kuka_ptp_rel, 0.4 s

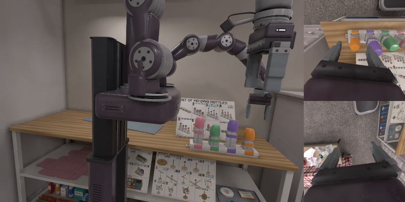R joints 12 -10 22 114 0 54 -12, 332 -248 440, 0 0 -100, 0 100 0, 94. L joints 9 47 23 61 -5 47 72, 564 288 245, 2 7 -100, -98 20 -1, 75. Torso joints 865. Base. Camera 154 -670 455, -17 97 -17, 98 18 5

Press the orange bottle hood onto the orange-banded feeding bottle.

R: PTP_REL {A1 0.04, A2 -0.06, A3 0.00, A4 0.06, A5 0.01, A6 -0.02, A7 -0.05}
L: PTP_REL {A1 -1.06, A2 -0.63, A3 0.11, A4 0.47, A5 -0.04, A6 0.12, A7 1.08}
